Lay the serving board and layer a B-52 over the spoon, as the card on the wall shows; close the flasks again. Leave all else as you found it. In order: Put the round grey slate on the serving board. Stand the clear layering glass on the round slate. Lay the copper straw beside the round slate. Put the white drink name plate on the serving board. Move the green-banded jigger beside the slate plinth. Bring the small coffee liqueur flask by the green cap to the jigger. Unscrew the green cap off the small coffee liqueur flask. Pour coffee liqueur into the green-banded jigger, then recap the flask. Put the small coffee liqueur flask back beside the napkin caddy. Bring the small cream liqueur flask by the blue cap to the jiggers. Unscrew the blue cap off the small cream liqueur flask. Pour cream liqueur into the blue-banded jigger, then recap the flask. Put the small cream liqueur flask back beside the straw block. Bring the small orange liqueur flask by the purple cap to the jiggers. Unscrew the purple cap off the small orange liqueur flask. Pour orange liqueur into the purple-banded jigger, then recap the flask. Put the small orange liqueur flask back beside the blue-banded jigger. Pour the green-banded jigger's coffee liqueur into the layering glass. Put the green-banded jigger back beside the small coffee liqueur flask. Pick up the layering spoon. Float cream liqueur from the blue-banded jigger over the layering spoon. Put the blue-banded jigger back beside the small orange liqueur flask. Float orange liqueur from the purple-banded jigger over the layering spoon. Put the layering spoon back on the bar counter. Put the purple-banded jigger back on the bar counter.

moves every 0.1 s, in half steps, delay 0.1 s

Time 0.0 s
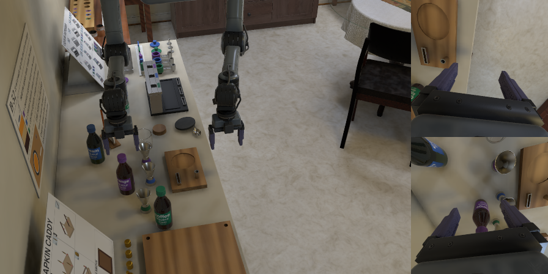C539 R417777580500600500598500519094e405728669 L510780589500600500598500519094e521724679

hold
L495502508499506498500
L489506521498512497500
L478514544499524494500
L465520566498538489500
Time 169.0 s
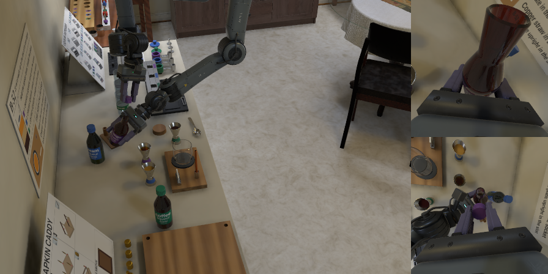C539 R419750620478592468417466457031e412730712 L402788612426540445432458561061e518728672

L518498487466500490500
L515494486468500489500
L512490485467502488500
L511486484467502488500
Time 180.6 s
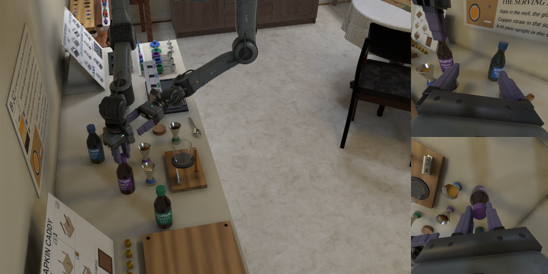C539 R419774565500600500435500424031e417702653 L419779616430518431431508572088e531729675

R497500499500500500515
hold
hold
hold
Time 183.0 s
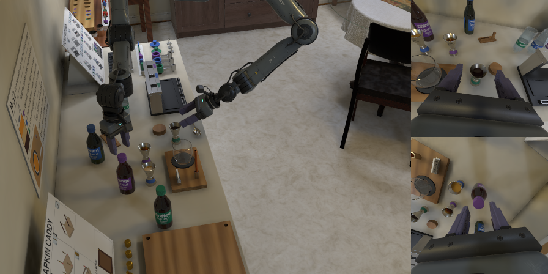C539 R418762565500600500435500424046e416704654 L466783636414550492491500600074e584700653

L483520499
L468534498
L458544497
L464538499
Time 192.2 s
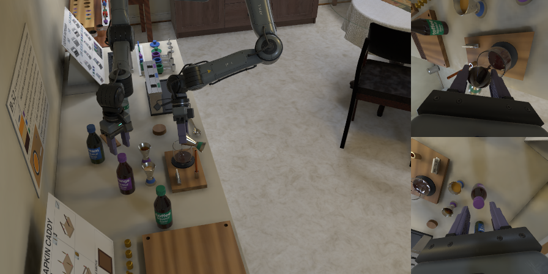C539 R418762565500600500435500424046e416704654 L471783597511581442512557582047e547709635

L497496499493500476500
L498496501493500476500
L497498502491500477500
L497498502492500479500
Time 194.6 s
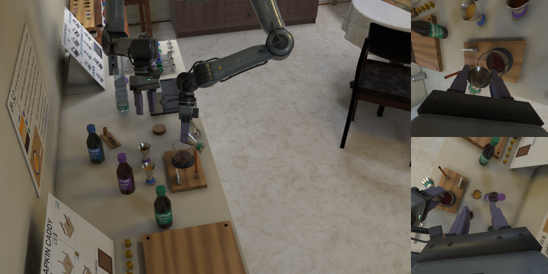C539 R441742589502590457430470435046e402724684 L472781597486586451496549587047e563701634

R500500500 L503492501511500533500
L506492499511502533500
L510492496511502533500
L511492495510500531500
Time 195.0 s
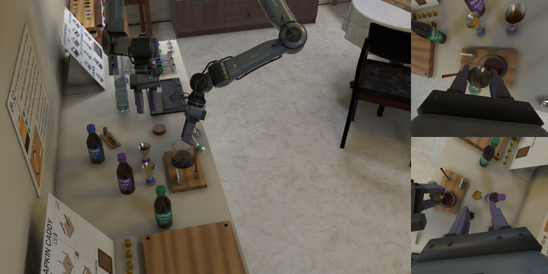C539 R441742589502590457430471435046e402724685 L473779597464584459485539591047e574696637

L511490495510500531500
L514486496510500531500
L518478498511498529500
L512462504509496523500
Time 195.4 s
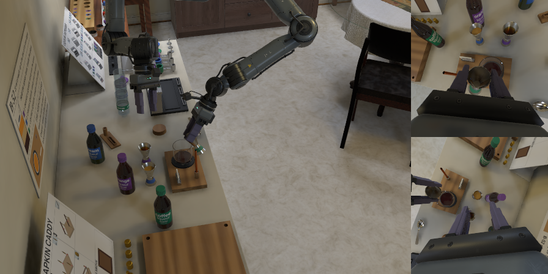C539 R441742589502590457430471435046e402724685 L476776596445576465477527594047e582692642

L495436510505492511500
L475422517499490503500
L456424520500490500500
L453436519500490500500
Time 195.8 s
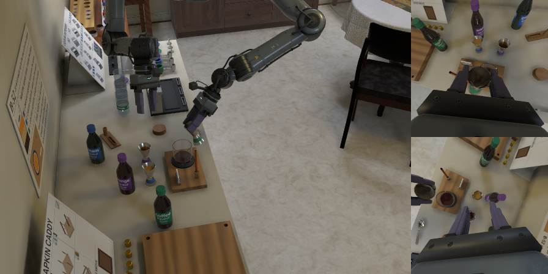C539 R441742589502590457430471435046e402724685 L473762599441572463469522592047e585689642

L464454515
L481472512500496500500
L493488504
L498496501
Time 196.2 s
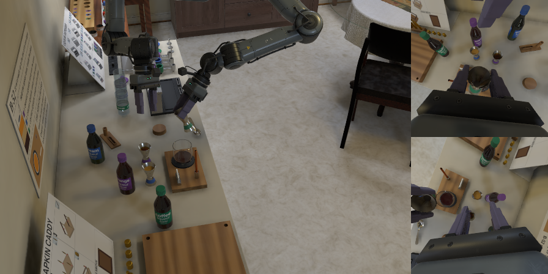C539 R441742589502590457430471435046e402724685 L467753602443572460465522591047e583690640

hold
hold
hold
B501498497
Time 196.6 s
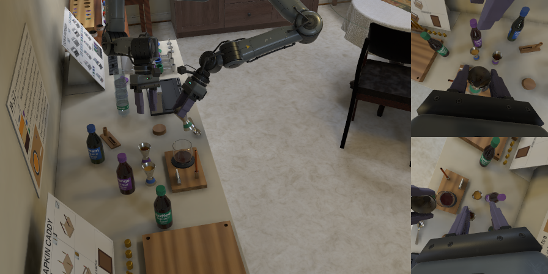C539 R441742589502590457430471435046e402724685 L466753602443572460465522591047e583690640

B506490486
B513479469
B519468453
B522460442
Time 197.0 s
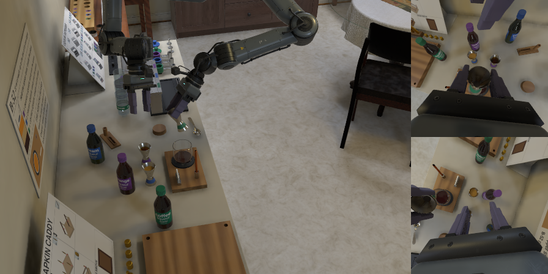C539 R427742589499590457426471440046e391724688 L453753600441572464471522593047e567690627

B523457438
B522459441
B519466450
B514476463
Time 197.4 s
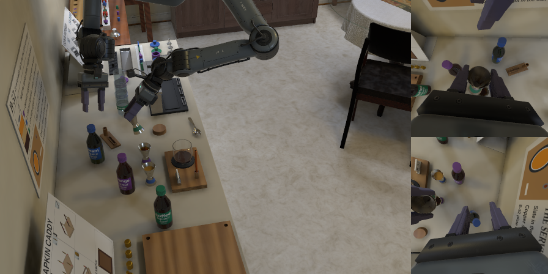C539 R384741595492590458416471454046e368724698 L412753600435572476488522597047e531690607

B507488481
hold
hold
hold
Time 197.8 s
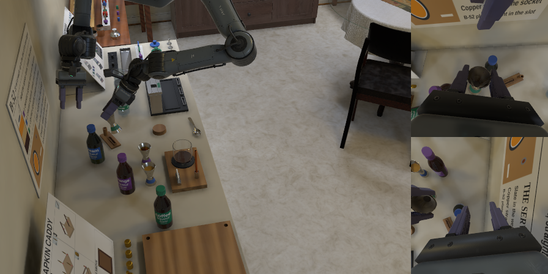C539 R374742598490590458414471458046e365724700 L401753602434572479493522597047e524690604

hold
hold
hold
hold
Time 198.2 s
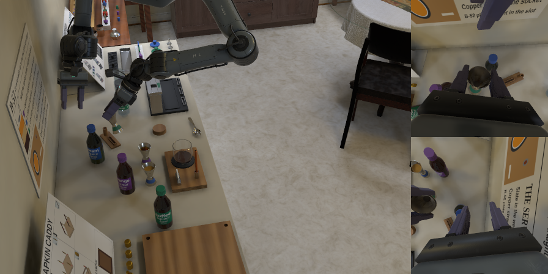C539 R374742597489590458414471458046e365724700 L402753602434572479493522597047e524690604

hold
L510498489502500499500
L522496475504498495500
L538494451507498493500
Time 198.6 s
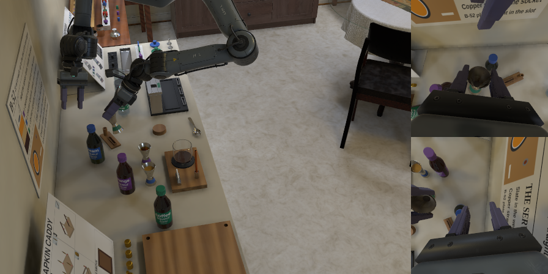C539 R374742598489590458414471458046e365724700 L403753600435573480493521597047e525688603

L548496433510498494500
L557502421509496495500
L556508419508494498500
L553518418508492502500
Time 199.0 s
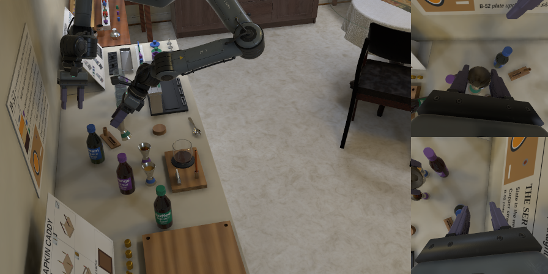C539 R374742597489590458414471458046e365724700 L414753585438577483491515598047e532680603

L549526416506492506500
L543536417504492510500
L540544419504490514500
L537552426503490517500
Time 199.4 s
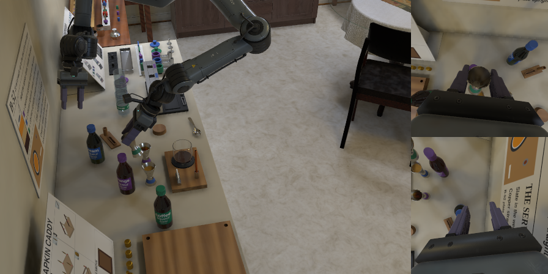C539 R374742597489590458414471458046e365724700 L424759567435574483484510598047e535679604

L532560429503490520500
L526566432501492521500
L521570435500492523500
L519574439500490526500
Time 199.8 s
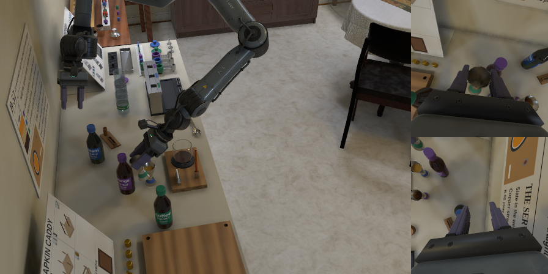C539 R374742597489590458414471458046e365724700 L431773551426564480477505597047e530687606

L516576446499490524500
L509570461499494517500
L504560476500496512500
L503544489
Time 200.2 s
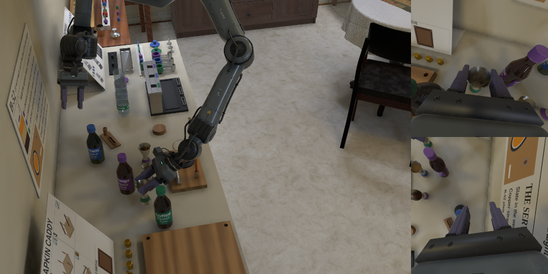C539 R374742597489590458414471458046e365724700 L434789541417551475472501596047e516700608

L501528497
L500512500
hold
hold
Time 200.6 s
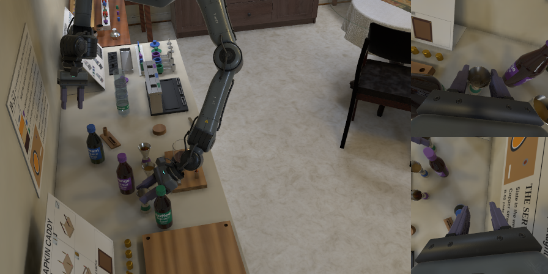C539 R374742597489590458414471458046e365724700 L434794540417550475471500596047e513702608

hold
hold
L500500500500500500527
hold
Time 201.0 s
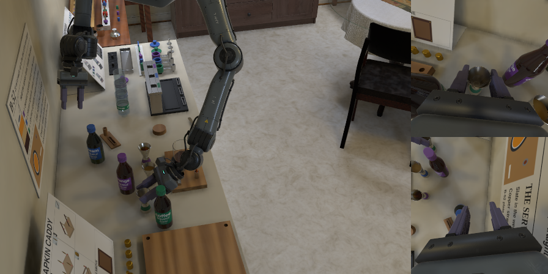C539 R374742597489590458414471458046e365724700 L434794540417550475471500596047e513702608

hold
hold
hold
hold
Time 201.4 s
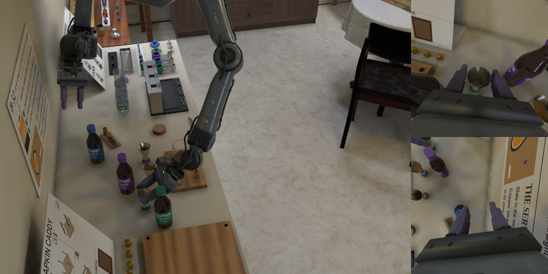C539 R374742597489590458414471458046e365724700 L434794540417550475471500596069e513702608

hold
hold
hold
hold
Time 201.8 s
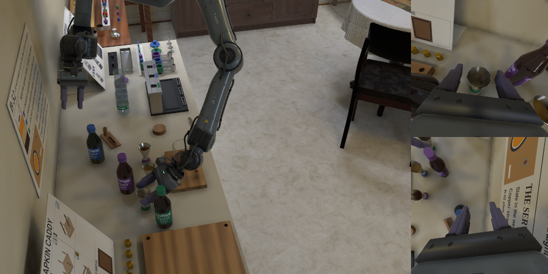C539 R374742597489590458414471458046e365724700 L434794540417550475471500596074e513702608

L502500499
hold
hold
hold
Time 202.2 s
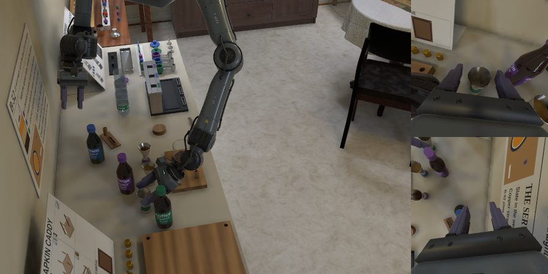C539 R374742597489590458414471458046e365724700 L435794540417550475471500596074e513702608

L508490502
L518480506
L533466508
L539450514
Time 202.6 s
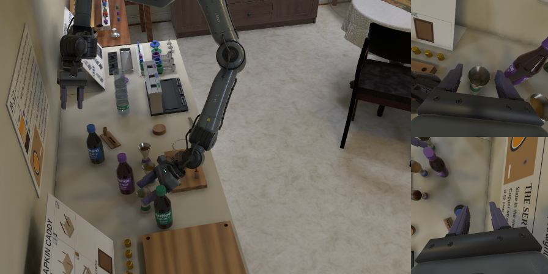C539 R374742597489590458414471458046e365724700 L437791541417550475471500596074e520699609

L528434518502506503500
L508424521504510507500
L490414522504512507500
L482412525504516507500
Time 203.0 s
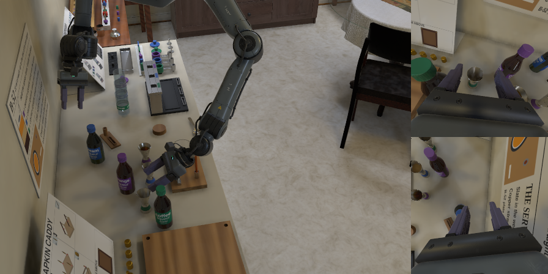C539 R374742597490590458414471458046e365724700 L442775545415548479475498597074e533688609

L481416526505516509500
L482424525505514509500
L487444517503510505500
L492466510502506503500
